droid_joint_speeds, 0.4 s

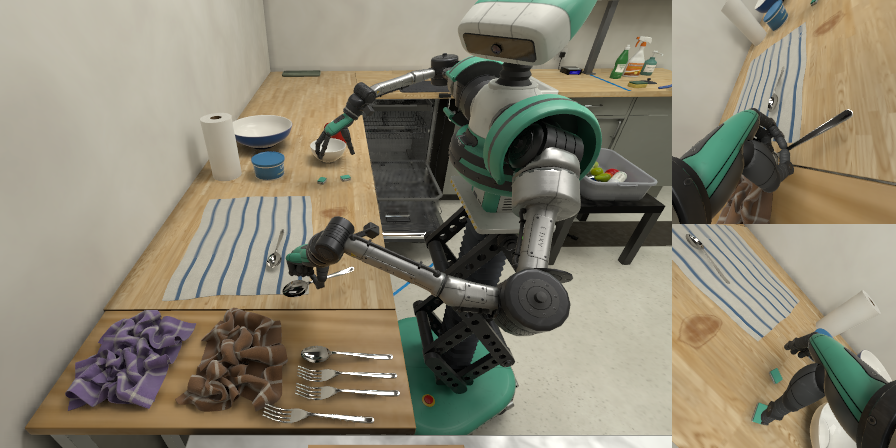R joints 87 92 -93 125 -108 49 -158, 422 -321 1041, -1 0 -100, 96 27 -1, 96, tips 15 -12 123, 21 106 124, 4 106 125, -13 107 122, -28 104 102. L joints 22 55 -20 105 77 -68 -35, 467 259 976, 5 4 -100, -55 83 0, 0, tips 18 -37 106, 20 -51 108, 7 -44 64, -10 -42 57, -22 -41 52. Torso joints 356. Base. Camera 398 856 1557, 2 -82 -57, -100 -2 -1

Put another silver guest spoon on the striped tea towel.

[0.00, 0.00, 0.00, 0.00, 0.00, 0.00, 0.00, 0.00, 0.000, 0.000, 0.000, 0.000, 0.000, 0.000, 0.000, 0.000, 0.000, 0.000, 0.000, 0.000, 0.000, 0.000, 0.000, 0.27, -0.36, -0.29, 0.03, -0.76, -0.03, 0.93, 1.00, 0.000, 0.000, 0.000, 0.000, 0.000, 0.000, 0.000, 0.000, 0.000, 0.000, 0.000, 0.000, 0.000, 0.000, 0.000, 0.000, 0.000, 0.000, 0.000]
